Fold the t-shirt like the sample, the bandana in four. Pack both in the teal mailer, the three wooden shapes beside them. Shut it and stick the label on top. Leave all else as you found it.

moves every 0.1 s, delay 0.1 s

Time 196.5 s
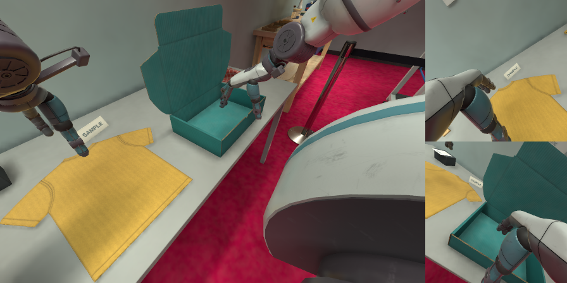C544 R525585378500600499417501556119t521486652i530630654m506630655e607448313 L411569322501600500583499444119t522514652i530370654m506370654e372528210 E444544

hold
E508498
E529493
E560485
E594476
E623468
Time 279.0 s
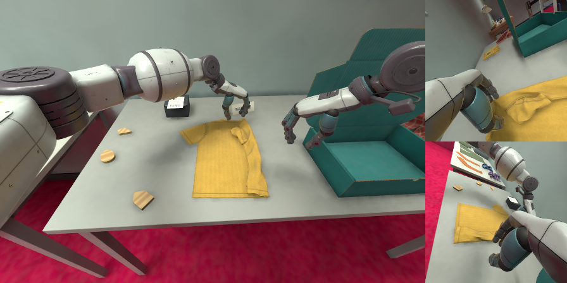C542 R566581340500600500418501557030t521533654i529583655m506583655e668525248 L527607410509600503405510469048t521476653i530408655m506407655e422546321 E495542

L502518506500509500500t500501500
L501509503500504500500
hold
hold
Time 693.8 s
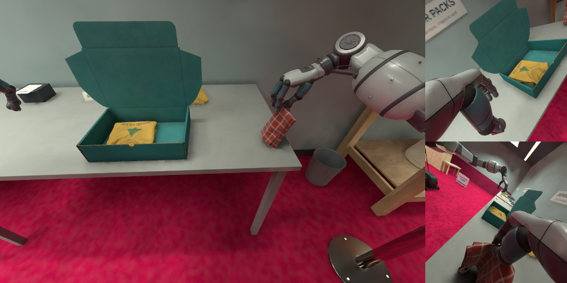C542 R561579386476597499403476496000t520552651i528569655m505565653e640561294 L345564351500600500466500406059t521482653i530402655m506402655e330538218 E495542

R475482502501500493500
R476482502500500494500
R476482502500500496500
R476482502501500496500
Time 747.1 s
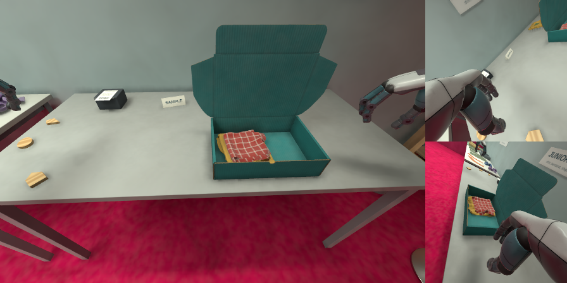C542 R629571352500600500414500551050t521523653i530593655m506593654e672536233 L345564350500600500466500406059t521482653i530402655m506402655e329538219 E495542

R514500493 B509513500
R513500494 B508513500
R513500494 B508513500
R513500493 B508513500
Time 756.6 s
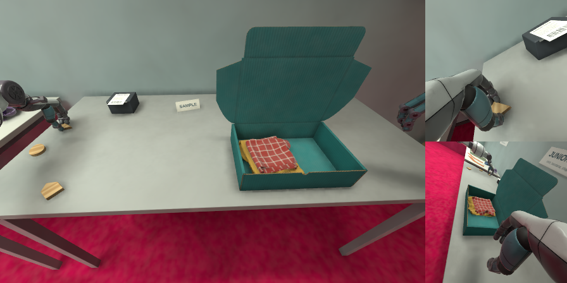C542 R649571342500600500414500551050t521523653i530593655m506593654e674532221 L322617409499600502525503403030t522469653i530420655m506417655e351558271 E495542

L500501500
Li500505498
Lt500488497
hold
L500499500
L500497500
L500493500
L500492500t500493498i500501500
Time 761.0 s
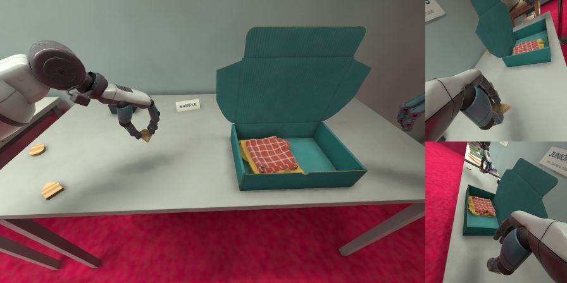C542 R649571342500600500414500551050t521523653i530593655m506593654e674532221 L451584353500600500424500435025t521466653i530424655m505417656e348552267 E495542

L555500498501508500500t501491498i500504498m501507497
L555500498502507500500
L555500498502507500500i500503498
L555501499502507501500t500490498i500504499
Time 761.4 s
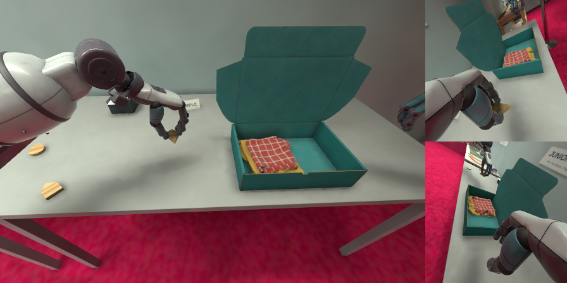C542 R649571342500600500414500551050t521523653i530593655m506593654e674532221 L474584353499600502417500445025t522466653i530424654m505417656e359554282 E495542

L555501499502507501500t500489497i500505498m501508497e534501535
L556500499502507500500e536499534
L556500500502508500500e538500533
L555501500502508500500e541501532
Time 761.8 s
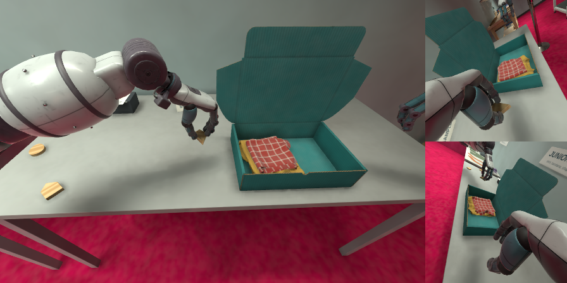C542 R649571342500600500414500551050t521523653i530593655m506593654e674532222 L497584352498600505411500454025t522466653i530423654m505417656e374554297 E495542

L555500501502507501500
L555500500502507501500
L555501500502507500500
L555501501502507500500e544500523
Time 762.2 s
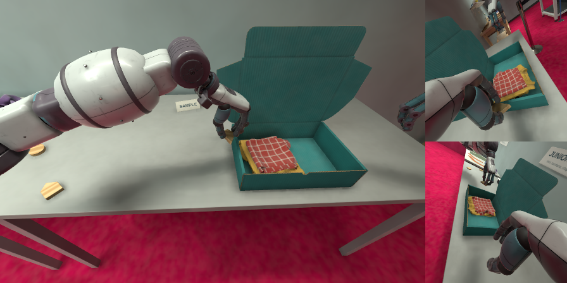C542 R649571342500600500414500551050t521523653i530593655m506593654e674532221 L520584353497600507407500463025t522466653i530423654m505417656e393555309 E495542

L555501502502507500500e546496522
L555501502503507500500
L555502502503507500500
L555501503503507500500
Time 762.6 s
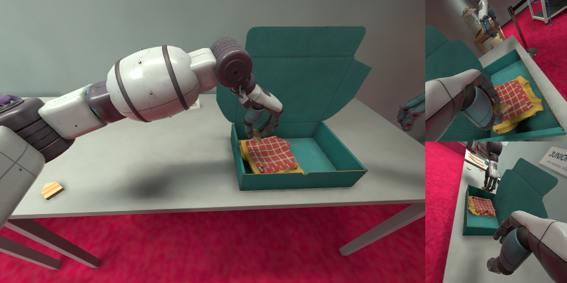C542 R649571342500600500414500551050t521523653i530593655m506593654e674532221 L542585353497599510404500473025t522466653i530423654m505417656e413553317 E495542

L555501505503506500500e550496513
L554503508504505500500e550494511
L553504513505504499500e548497508
L551506517505504499500e549499506
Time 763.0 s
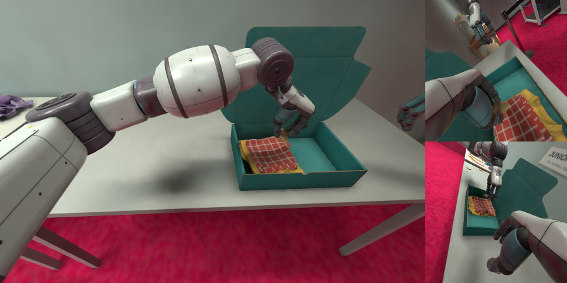C542 R649571342500600500414500551050t521523653i530593655m506593654e674532222 L565586356497599514402500481025t522466653i530423654m505417656e435552322 E495542

L549507520505503499500
L548511523505503499500e546492502
L545516525505504499500e540478501
L533526525505503499500e530482500
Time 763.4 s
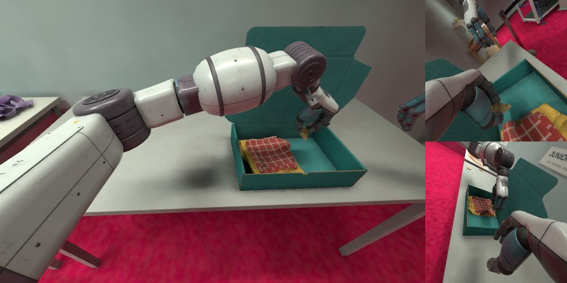C542 R649571342500600500414500551050t521523653i530593655m506593654e674532221 L583589363498598519401501485025t522466653i530423654m505417656e450551323 E495542

L520536522504502499500e519502498
L508537516e510516498
L502528509
L499515504501500499500
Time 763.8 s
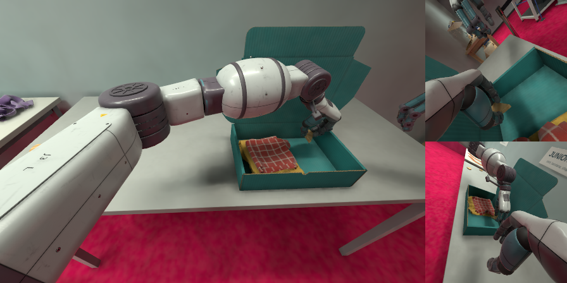C542 R649571342500600500414500551050t521523653i530593655m506593654e674532221 L594603372499597523401501489025t522465653i530423654m505417656e461550323 E495542

L499505501
hold
hold
L500501500
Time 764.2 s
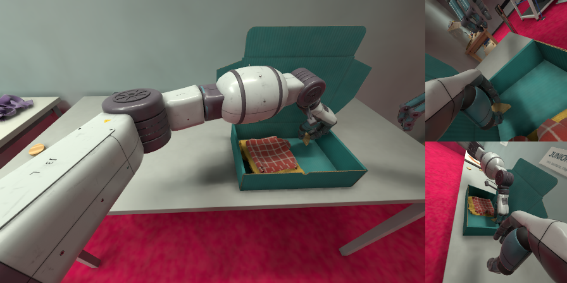C542 R649571342500600500414500551050t521523653i530593655m506593654e674532222 L594605373500597524401502489025t522465653i530423654m505417656e461551323 E495542

L500503500
L500505500t501490498
L500506500
L500506500
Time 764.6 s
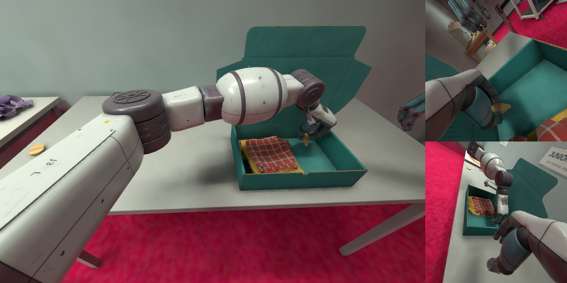C542 R649571342500600500414500551050t521523653i530593655m506593654e674532221 L594606373500597524401502489025t522466653i530423654m505417656e461552322 E495542

L500506500
L500506500
L500506500
L500506500
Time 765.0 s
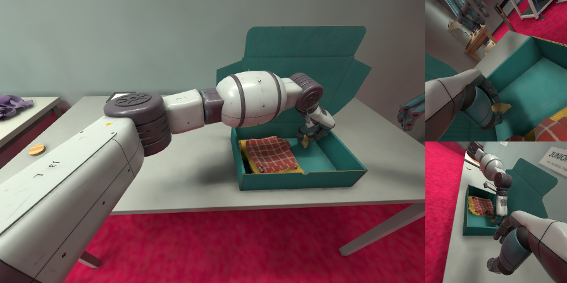C542 R649571342500600500414500551050t521523653i530593655m506593654e674532221 L594609373500597524401502489025t522466653i530423654m505417656e461554322 E495542

L500506500
L500507500
L500507500
L500506500
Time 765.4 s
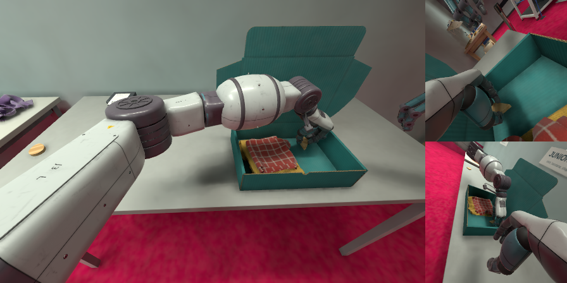C542 R649571342500600500414500551050t521523653i530593655m506593654e674532221 L594612373500597524401502489025t522466653i530423654m505417656e461555322 E495542

L499505500
L499506500
L500506500
L500506500
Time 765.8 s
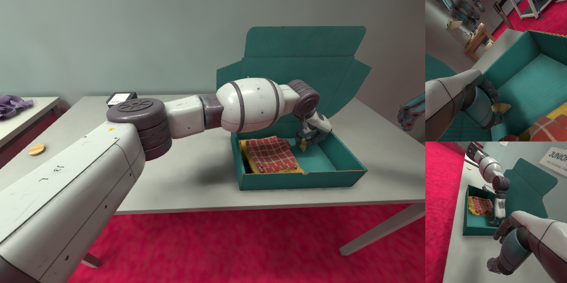C542 R649571342500600500414500551050t521523653i530593655m506593654e674532221 L594614373500597524401502489025t522466653i530423654m505417656e461557322 E495542

L500506500e500500500
hold
L500500500
hold
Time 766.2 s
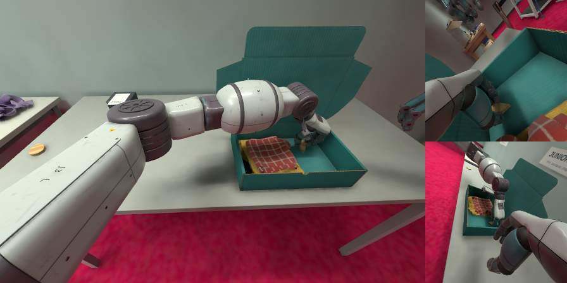C542 R649571342500600500414500551050t521523653i530593655m506593654e674532222 L594615373500597524401503489025t522466653i530424653m505417656e461556322 E495542

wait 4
Li499504499
Lt500495499i499499500m500503498
Lt499504500i499491501m500496498
Lt499508500i500487501m501493498
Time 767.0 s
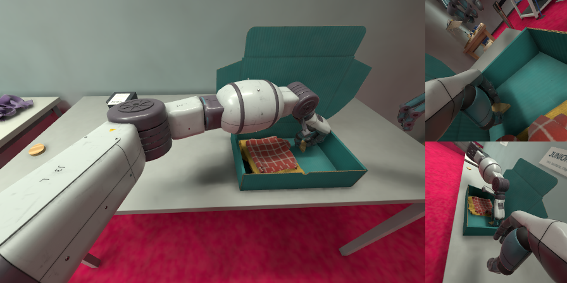C542 R649571342500600500414500551050t521523653i530593655m506593654e674532221 L594615373500597524401502489026t522466653i530423654m505417656e461556322 E495542

Lt499509500i500487501m501493499
Li500493500
Lt500502500i500498500
hold
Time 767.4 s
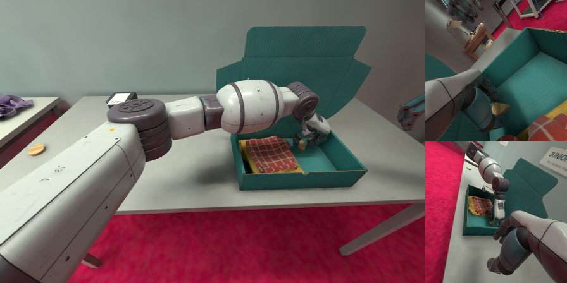C542 R649571342500600500414500551050t521523653i530593655m506593654e674532221 L594615373500597524401502489045t521475653i530409654m506409654e461556322 E495542

L500498500
L500495500
L500490499
L500482498
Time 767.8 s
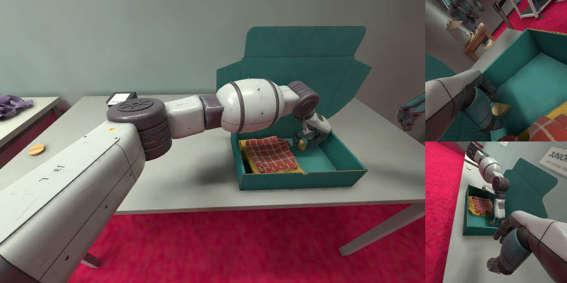C542 R649571342500600500414500551050t521523653i530593655m506593654e674532221 L594614373500597524401502489045t521474653i530410655m506409654e461556322 E495542

L500476496
L500472494
L498469491498500500500
L493461486496500500500
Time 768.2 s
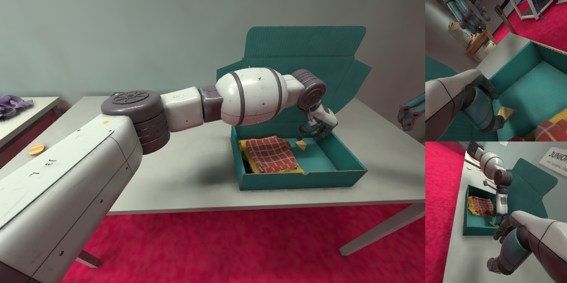C542 R649571342500600500414500551050t521523653i530593655m506593654e674532221 L593602371500597523401502489045t521474653i530410655m506409654e460550323 E495542

L486459480494499500500t500502500i500499500m500499500e481472503
L473465476494499500500e469472503
L461474475493498501500i500498500m500498500e460480502
L453482477493498500500e454492500
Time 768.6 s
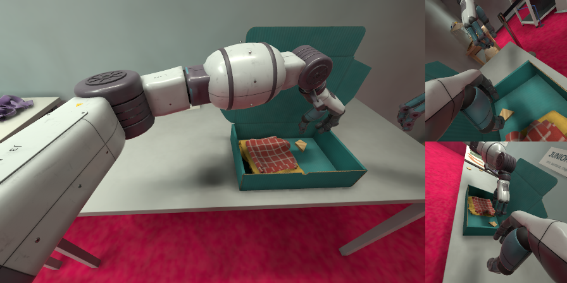C542 R649571342500600500414500551050t521523653i530593655m506593654e674532222 L583587361499599516401502487047t521476653i530409655m506408654e448541324 E495542

L450487481493499500500t500502500i500498500m500498500e450498497
L447491487493498500500e448500494
L452495492494498501500e457501494
L470498497
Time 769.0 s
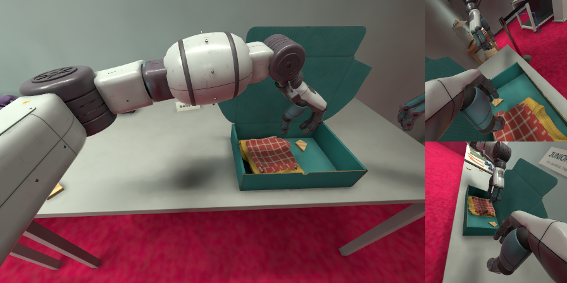C542 R649571342500600500414500551050t521523653i530593655m506593654e674532221 L563583355500600509401501484051t521477653i530407655m506406654e428540322 E495542

hold
L501501500
hold
hold
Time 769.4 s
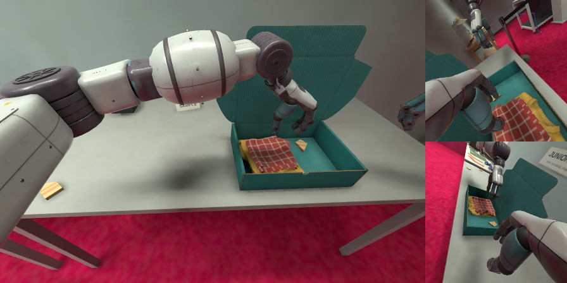C542 R649571342500600500414500551050t521523653i530593655m506593654e673532221 L560583354499600507401500484051t521478653i530407655m506406654e425540322 E495542

hold
L498500500
hold
hold
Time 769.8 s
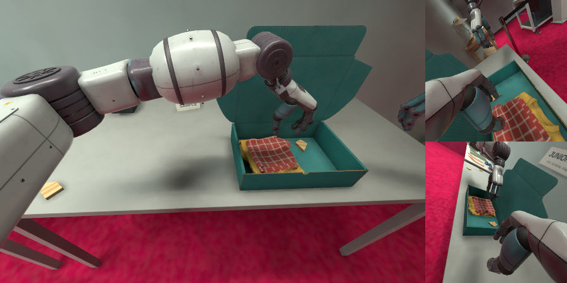C542 R649571342500600500414500551050t521523653i530593655m506593654e674532221 L560583354499600507401500484051t521478653i530407655m506406654e425540322 E495542

hold
L478499499500498499500t501501500i500499500m500499500
L455498497499497499500t501502500i500498500m500498500e457501489
L441498497499496499500e445501484
L442497496499497500500e448501482
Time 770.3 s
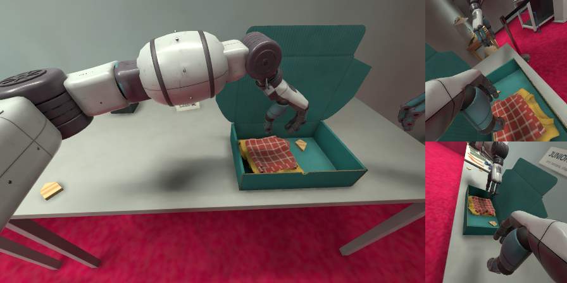C542 R649571342500600500414500551050t521523653i530593655m506593654e673532221 L549583354499600507402501482053t522479653i530405655m506405654e411541318 E495542

L444499496498497500500t500501500i500499500m500499500e449502480
L445498497498496500500t500502500i500498500m500499500
L444500497498496500500m500499500
L443499497498497500500m500499500e455502474
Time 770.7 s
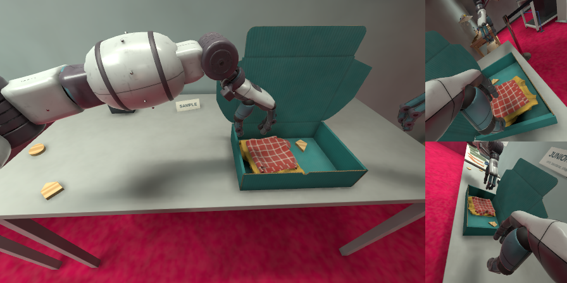C542 R649571342500600500414500551050t521523653i530593655m506593654e674532221 L526581352500600506403501476056t522480653i530404655m506404654e390542309 E495542

L443499497498497501500t500501500i500499500m500498500e456500472
L444498497498496501500t500501500i500499500e457499470
L444499497498496500500t500502500i500498500e460501469
L444500497498497500500m500499500e459502466
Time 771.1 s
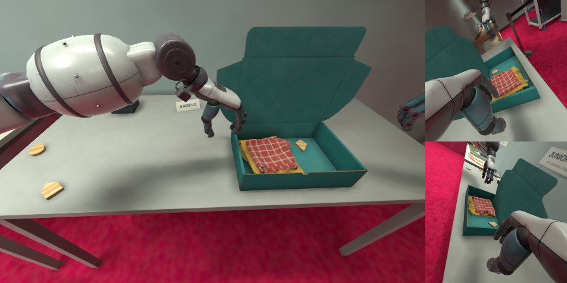C542 R649571342500600500414500551050t521523653i530593655m506593654e674532221 L502582351500600504404501472059t521481653i530403655m506402654e372543296 E495542

L444500498499497500500t500502500m500499500e462501465
L444499498499497500500i500499500e466501465
L444499498498497500500t500502500i500498500m500498500e469501465
L444500498498496501500e470500464
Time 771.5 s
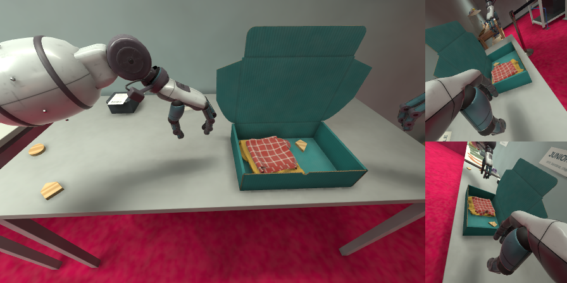C542 R649571342500600500414500551050t521523653i530593655m506593654e674532221 L482581350501600503405502468061t521483653i530401655m506401654e361543285 E495542

L444501498498496501500t500502500i500498500m500498500e472499464
L444500498499497500500e474500463
L444500499499497500500e477500464
L444500499499497501500e480499466
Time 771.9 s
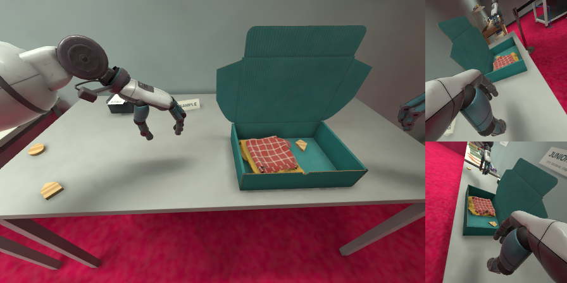C542 R649571342500600500414500551050t521523653i530593655m506593654e674532221 L456581349501600502407501463065t521485653i530399655m506399654e346543265 E495542

L445501499499497501500e482499467
L445501501e484498468
L445501502500498500500e486499469
L445502503500498500500e488498472
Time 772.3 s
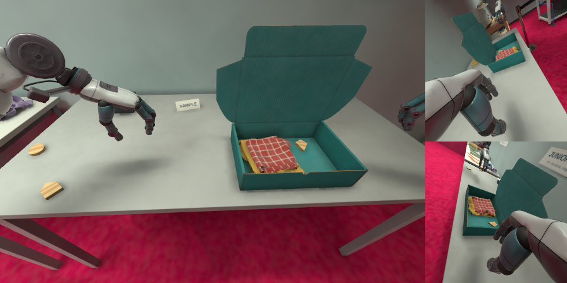C542 R649571342500600500414500551050t521523653i530593655m506593654e674532221 L433581349501600501408501460066t521485653i530399655m506399654e339543252 E495542

L444503503499498501500
L444502504499498501500
L445503505500497501500
L445503506m500499500
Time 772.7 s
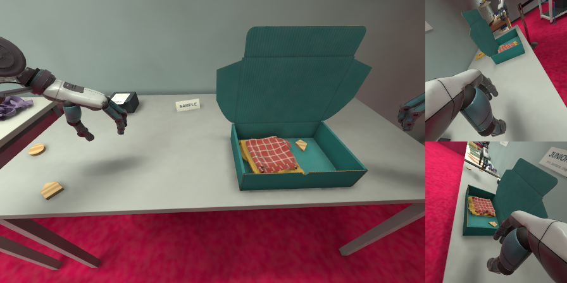C542 R649571342500600500414500551050t521523653i530593655m506593654e674532221 L410582350501600500410501457066t521485653i530399655m506399654e335543242 E495542

L445504506500498500500e496496488
L445504507499498500500
L445504508500498501500
L446505508500498501500
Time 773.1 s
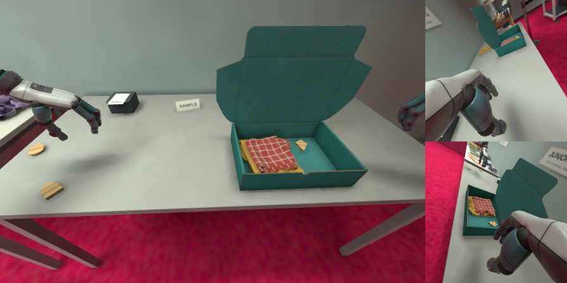C542 R649571342500600500414500551050t521523653i530593655m506593654e674532221 L387583353501600500411501454066t521485653i530399655m506398654e334542237 E495542

L445506509500497501500
L445506510500497501500t500501500i500499500
L446507510500498501500e502500506
L447508511500498501500e503499509
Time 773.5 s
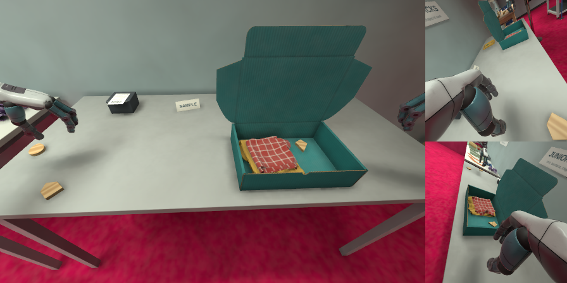C542 R649571342500600500414500551050t521523653i530593655m506593654e674532221 L364586357501600501413501451067t521485653i530399655m506398654e334544237 E495542

L447508512500497501500e503498513
L447510513500497501500
L447510514500497501500
L449513515500497501500
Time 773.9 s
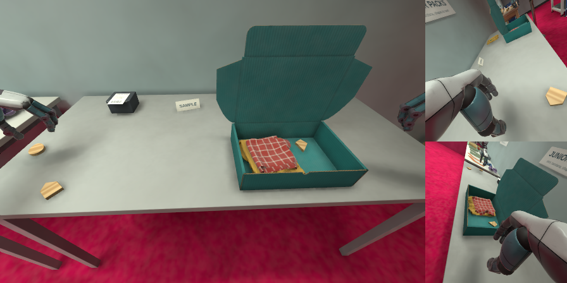C542 R649570342500600500414500551050t521523653i530593655m506593654e674532221 L342589361501600501414502448067t521486653i530398655m506398654e336543244 E495542

L455524515500497501500
L463532515500497502500
L474531513500497502500
L483523510
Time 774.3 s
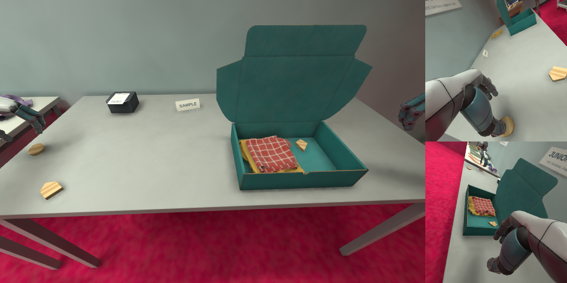C542 R649570342500600500414500551050t521523653i530593655m506593654e674532221 L324599367502600501417502445067t521486653i530398655m506398654e340548254 E495542

L492512505
L498504502
L501500500500499501500
hold
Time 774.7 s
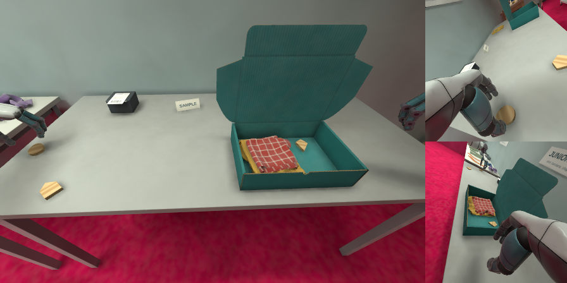C542 R649570342500600500414500551050t521523653i530593655m506593654e674532221 L321604369501600501417501444067t521486653i530398655m506398654e342549257 E495542

hold
hold
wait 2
L501500500
Le500496500
